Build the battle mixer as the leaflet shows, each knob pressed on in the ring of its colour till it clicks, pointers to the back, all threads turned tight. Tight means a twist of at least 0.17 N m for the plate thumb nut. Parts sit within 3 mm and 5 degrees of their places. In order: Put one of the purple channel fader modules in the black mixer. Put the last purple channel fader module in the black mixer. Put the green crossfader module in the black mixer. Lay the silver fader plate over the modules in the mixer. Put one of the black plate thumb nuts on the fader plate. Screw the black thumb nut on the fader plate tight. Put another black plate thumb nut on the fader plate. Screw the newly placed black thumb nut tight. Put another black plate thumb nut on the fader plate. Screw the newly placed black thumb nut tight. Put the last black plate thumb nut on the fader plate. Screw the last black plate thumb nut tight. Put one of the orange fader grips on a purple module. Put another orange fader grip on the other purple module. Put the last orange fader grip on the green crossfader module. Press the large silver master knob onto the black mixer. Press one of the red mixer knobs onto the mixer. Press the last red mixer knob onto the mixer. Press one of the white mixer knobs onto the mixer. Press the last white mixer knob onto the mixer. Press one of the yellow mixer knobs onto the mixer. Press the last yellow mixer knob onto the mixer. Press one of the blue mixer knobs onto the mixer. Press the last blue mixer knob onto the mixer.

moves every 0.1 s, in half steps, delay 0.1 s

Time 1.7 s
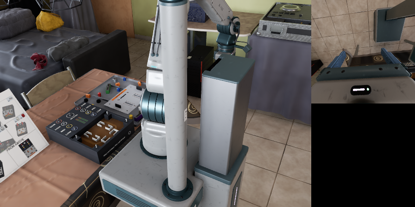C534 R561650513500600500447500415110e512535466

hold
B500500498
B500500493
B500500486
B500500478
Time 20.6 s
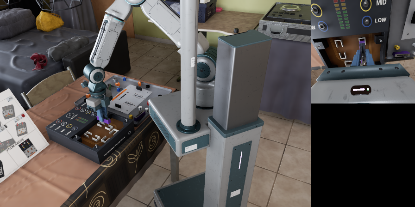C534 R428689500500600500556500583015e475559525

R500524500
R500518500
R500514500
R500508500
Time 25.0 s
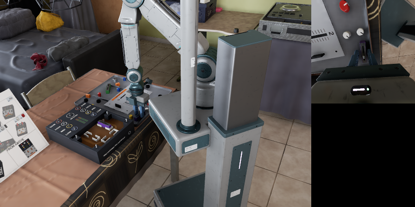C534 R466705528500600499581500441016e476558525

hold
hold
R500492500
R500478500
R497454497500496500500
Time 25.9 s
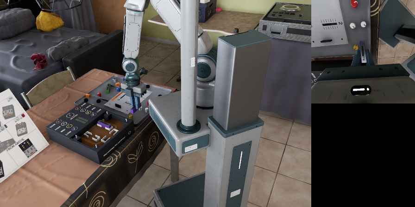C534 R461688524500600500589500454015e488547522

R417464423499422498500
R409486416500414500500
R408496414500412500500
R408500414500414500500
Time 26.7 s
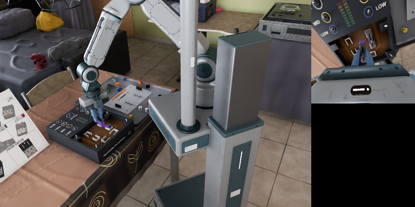C534 R423681489501600500573499568015e476555517

R465508467498466501500
R484508483498484501500
hold
R500500500
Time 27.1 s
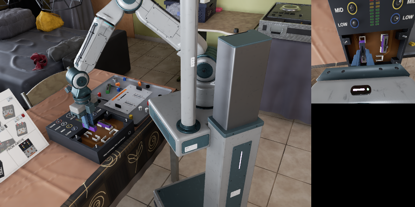C534 R417682482500600500556500583015e470561516

hold
R501500502500500500500
hold
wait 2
R500512500
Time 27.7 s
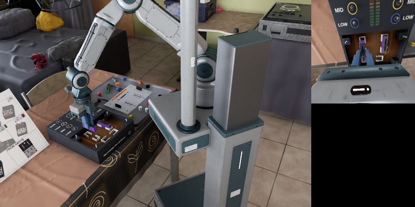C534 R417682483500600500556500583015e470561516

R500526500
R500538500
R500542500500498500500
R500536500
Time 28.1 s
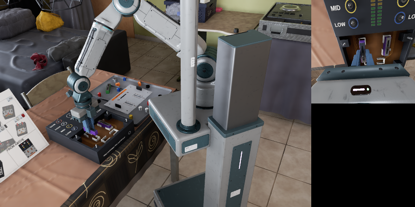C534 R417689483500600500556500583015e467564516

R501524502
R502518499
R502516499
hold
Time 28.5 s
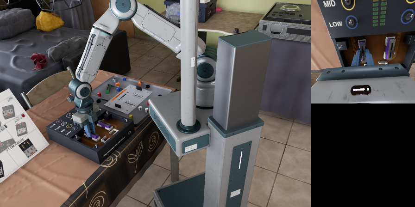C534 R417694483500600500555500583015e464568515

hold
R500504500500500500516
hold
hold
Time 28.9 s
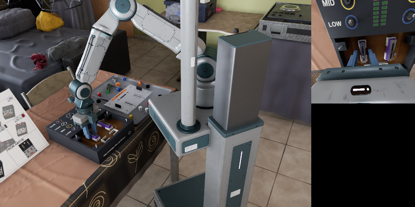C534 R417695483500600500555500583031e464569515

hold
R501492502
R501478502
R501456502
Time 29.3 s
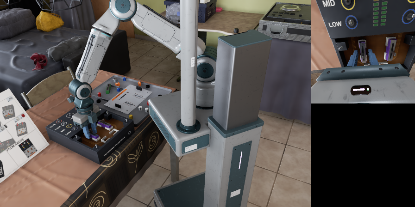C534 R417693483500600500555500583031e465568515

R501434502
R501434517500506500500
R501456546500512500500
R500484577500518500500
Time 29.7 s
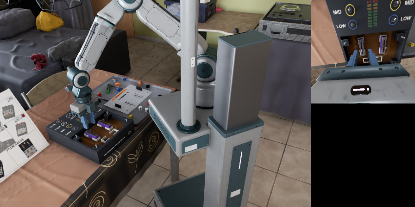C534 R417681486500600500558500582031e470561517

R499504604500524500500
R501514618500528500500
R501518623500530500500
R499518623500530500500
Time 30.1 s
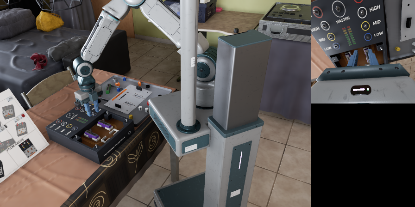C534 R417682508500600500572500570031e475560527

R499516623500530500500
R499514623500530500500
R501516623502530499500
R500516621502530499500
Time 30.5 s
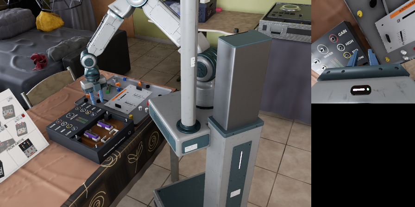C534 R417686536500600500586500551031e479564540

R500516621500530500500e510528546
R499516623500528500500e510532546
R499516623500530500500e508538547
R499516623501530502500
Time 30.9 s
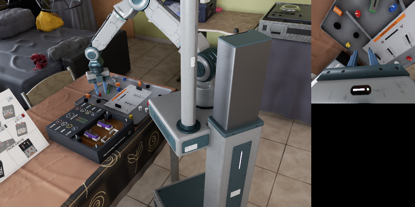C534 R416690566501600499596500528031e481573553

R501516623501530502500
R500516616500528500500
R499514604502524499500
R499514580502520499500
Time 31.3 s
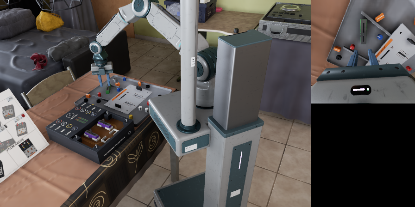C534 R417693589500600499600500509031e483581561

R501512550501512502500
R501508526501506502500
R500502509
hold
